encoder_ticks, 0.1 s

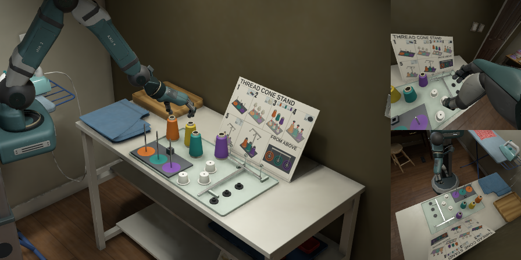R joints 11 26 124 -14 37, 595 -72 313, 27 32 -91, 76 -65 0, 55, tips 15 12 124, 24 81 125, 6 81 125. Torso joints 795. Base. Camera -206 -1654 1274, 41 76 -50, 87 -49 -1
2175,2348,3461,1887,2475,55,15,12,124,24,81,125,6,81,125,795,0,0,2048

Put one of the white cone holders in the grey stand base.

2175,2341,3462,1893,2475,55,15,12,124,24,82,125,7,82,125,770,0,0,2048
